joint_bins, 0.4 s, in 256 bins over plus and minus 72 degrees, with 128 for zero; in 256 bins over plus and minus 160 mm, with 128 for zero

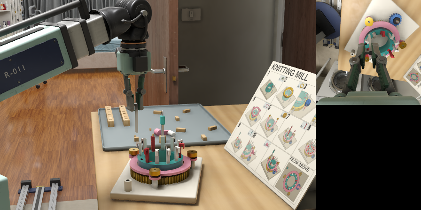R joints 7 106 33 33 0 -106 -76, 554 -60 194, 1 1 -100, 93 -36 0, 12. Torso joints 666. Base. Camera -260 -863 479, 72 64 -24, 66 -75 -1

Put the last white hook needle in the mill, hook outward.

135 122 119 119 128 134 127 0 128 128 128 128
